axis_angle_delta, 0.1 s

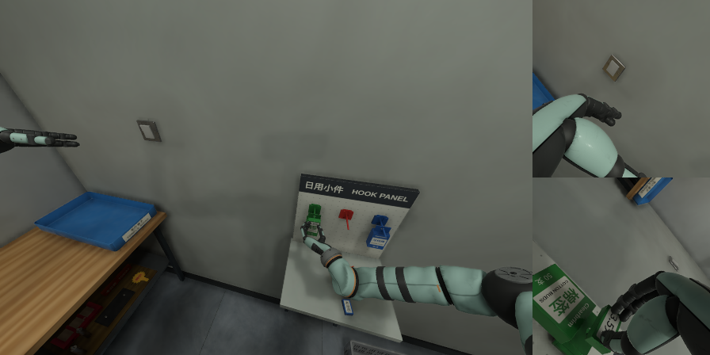R 542 -31 238, 100 1 1, -1 100 0, 22, tips 13 23 104, 18 57 106, 3 58 106. L 278 465 625, 67 -70 -26, -63 -72 30, 81, tips 13 10 103, 18 -89 104, 3 -89 105. Base. Camera 81 23 751, 80 21 -57, 26 -97 0

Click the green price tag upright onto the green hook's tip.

right position: 0.2 0.1 0.0; rotation: -0.37 -0.16 -0.91 0.3; gripper: 2.4; thumb: 0.0 0.0 0.0; index: 0.1 0.2 0.0; middle: 0.0 -0.1 0.0
left position: 0.0 0.2 -0.1
base: 0.0 0.0 0.0
